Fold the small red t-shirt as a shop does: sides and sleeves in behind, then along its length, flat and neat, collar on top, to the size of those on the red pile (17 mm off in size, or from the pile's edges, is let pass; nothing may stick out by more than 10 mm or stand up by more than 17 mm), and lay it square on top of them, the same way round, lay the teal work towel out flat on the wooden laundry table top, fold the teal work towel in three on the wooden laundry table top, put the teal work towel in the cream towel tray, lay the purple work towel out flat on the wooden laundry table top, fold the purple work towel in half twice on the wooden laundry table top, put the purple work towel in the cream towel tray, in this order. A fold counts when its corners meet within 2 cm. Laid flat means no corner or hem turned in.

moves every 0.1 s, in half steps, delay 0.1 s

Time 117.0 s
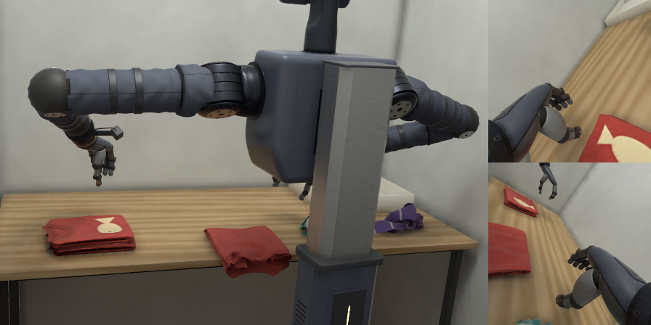C514 R542623664468594512412466533070t515504624i521589625m504589625r488590621l473587610e656562652 L412615638504598517480518404049t515485625i521421626m504421626r487420622l472418609e410544533

hold
R500500500
hold
hold
B497500499
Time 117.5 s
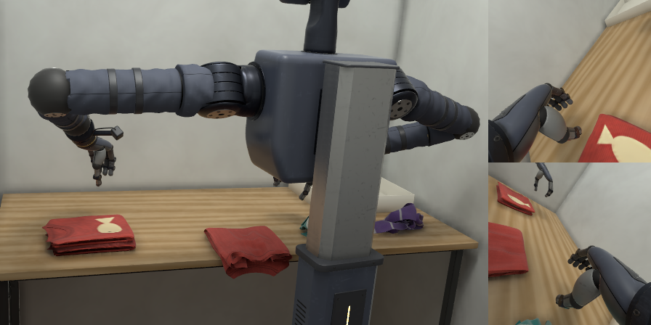C514 R543623664468594514413466535070t515504624i521589625m504589625r488590621l473587610e656563652 L412615638504598517480517404049t515485625i521421626m504421626r487420622l472418609e410544533

B488500497
B474500493
B461501487
B451501483
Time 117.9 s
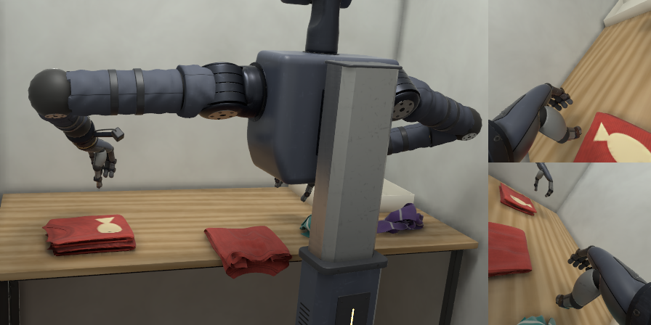C514 R546623658469594513413466535070t515504624i521589625m504589625r488590621l473587610e661563641 L415616633504599517479517404049t515485625i521421626m504421626r487420622l472418609e414544526

B444501483
B439501483
B438502482
B439502483
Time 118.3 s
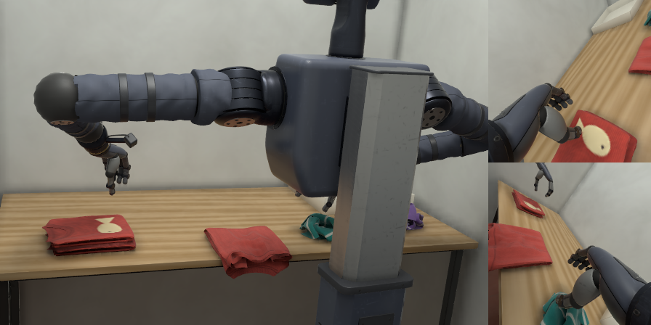C514 R560623635469594515415466540070t515504624i521589625m504589625r488590621l473587610e675563612 L428615616505598517475517405049t515485625i521421626m504421626r487420622l472418609e422544509

B444501486
B453501489
B464501491
R498502506498500499500 B476501494
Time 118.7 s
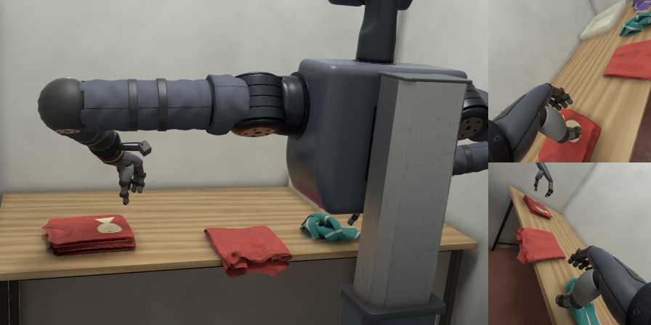C514 R571623615470594517417465543070t515504624i521589625m504589625r488590621l473587610e683563592 L438615600505598517471518406049t515485625i521421626m504421626r487420622l472418609e427544497

B489501499
R498502506
hold
hold
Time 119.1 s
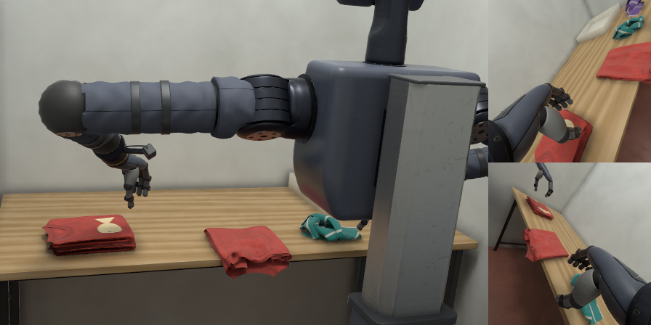C514 R575623609470594517417466544070t515504624i521589625m504589625r488590621l473587610e686562584 L441615596505598517470518406049t515485625i521421626m504421626r487420622l472418609e429544493

hold
hold
hold
hold
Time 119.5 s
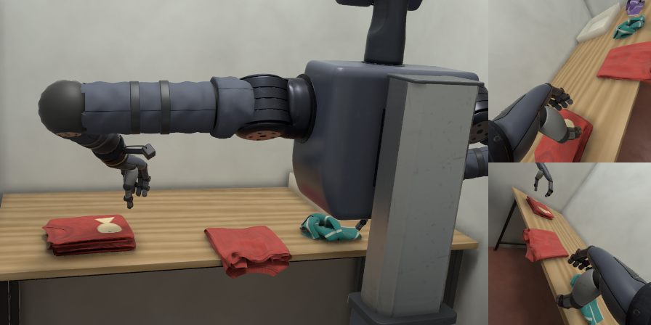C514 R574623609470594516417466544070t515504624i521589625m504589625r488590621l473587610e686562585 L441615596505598517470518406049t515485625i521421626m504421626r487420622l472418609e429544493

R498500499 L500500500t500503500i500498500m500498500r500498500l500498500 B500500500
R499500498 L504500495502498499500t500511500i500490500m500490500r500490500l500491499
R496502493501502502500 L508502492503496497500
R494504490501504504500 L511504489503496497500
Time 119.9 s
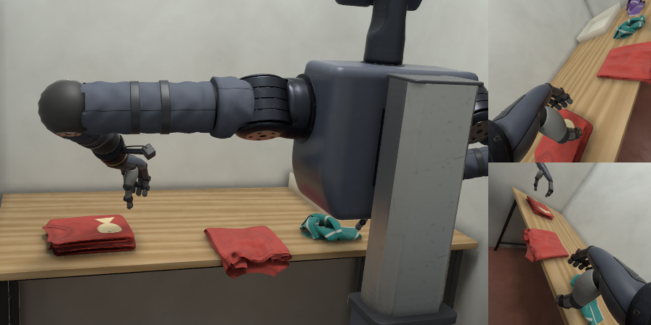C514 R574623609470594517417466544070t515504624i521589625m504589625r488590621l473587610e685563585 L442615596506598518471519406062t515491625i521415626m504415626r487414622l472412609e429544491

R491506487501506504500 L514504487505494495500
R489508487502508507500 L517504484508492494500
R486510484504508507500 L520508479508492494500
R485510479504508507500 L526510474508490492500
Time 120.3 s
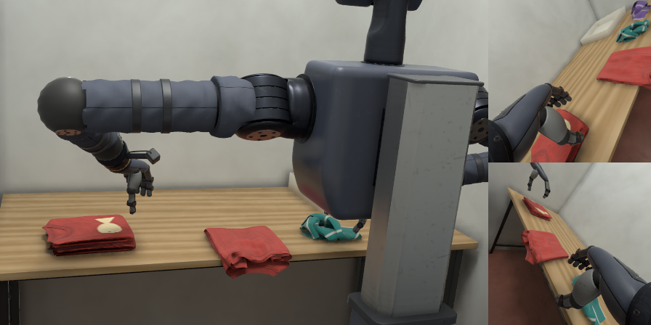C514 R572624607467592519421462548070t515504624i521589625m504589625r488590621l473587610e684569583 L445616593509597522476524406070t515496625i521411626m504411626r487410622l472409608e430542488

R485510479504510509500 L530510475511488491500
R483512479503512511500 L532514473511488491500
R483514479504512509500 L533514476511488491500
R481516478504510509500 L535516476511488491500
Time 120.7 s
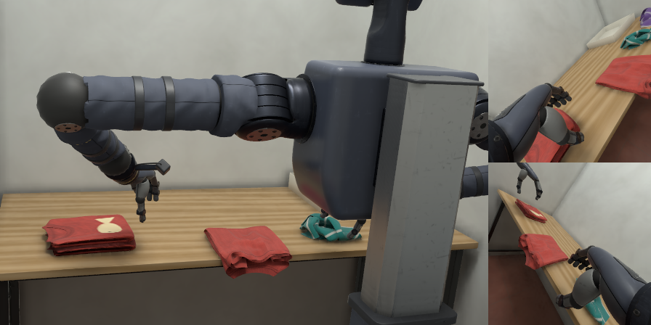C514 R568627602462589525428455552070t515504624i521589625m504589625r488590621l473587610e682578579 L451619588513594531486532406070t515496625i521411626m504411626r487410622l472409608e431540483

R481516480504510509500 L535516478511488491500
R482516481504510509500e492528485 L535518478511488489500e502508492
R482516483504512509500e484542475 L536518481511490491500
R482516483504512509500 L540520482515490492500
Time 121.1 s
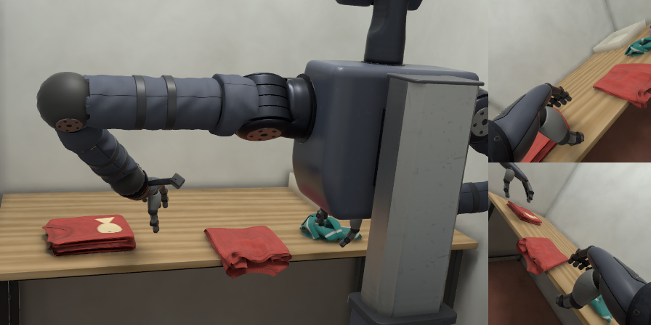C514 R564630598458586530435448556070t515504624i521589625m504589625r488590621l473587610e679586574 L458622583516590539497540409070t515496625i521411626m504411626r487410622l472409608e432541482

R482518483504512509500 L541526478514492493500
R481516487506510510500 L541522480514496495500
R481518487506510510500 L542526482514496495500
R483518485506510508500 L543528485514496495500
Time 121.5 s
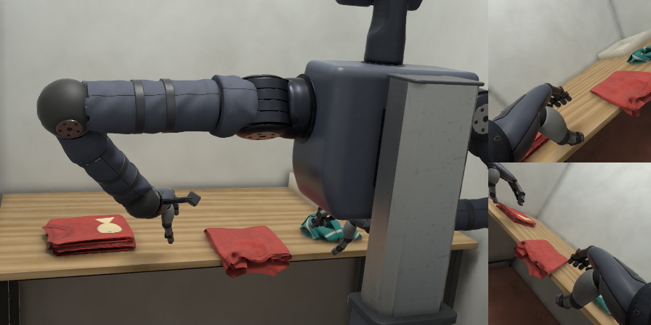C514 R559633595455581537444442559070t515504624i521589625m504589625r488590621l473587610e674596567 L468627580518585550504550413070t515496625i521411626m504411626r487410622l472409608e431544486

R481520485506510508500 L543528485514496495500
R481520485506512508500 L543530485514496495500
R483520487508512508500 L545532485513494497500e497550543
R483520487508510508500 L547532488513494497500e503560544
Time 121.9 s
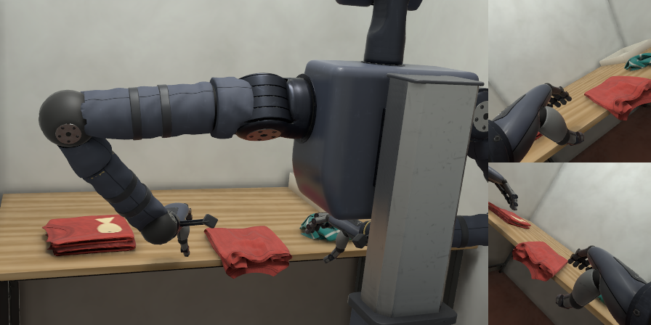C514 R556637592453577544453436561070t515504624i521589625m504589625r488590621l473587610e669603560 L477633577519579559509559419070t515496625i521411626m504411626r487410622l472409608e429553495

R483520487506510508500 L547532488514496495500e503558549
R483520487506510508500 L546532492514496495500e510564548
R482522489508510508500 L545534494514496495500
R482524489508512508500 L543534495514496495500
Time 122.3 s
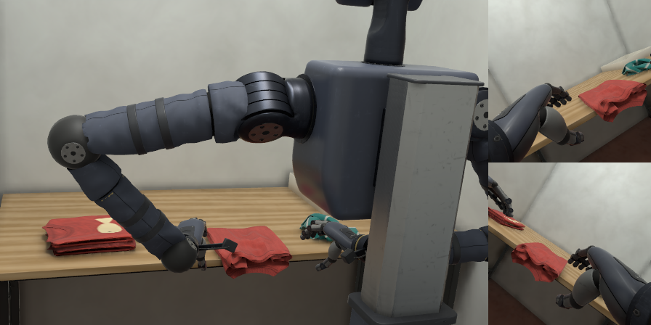C514 R552641590452572551461431561070t515504624i521589625m504589625r488590621l473587610e664608555 L486638575518572567513565425070t515496625i521411626m504411626r487410622l472409608e430563503

R480524488506512508500 L542532497515496498500
R480526488507510506500 L542532499513498499500
R480526490509510506500 L542534499513500499500
R479528492508510508500 L539534500513500499500
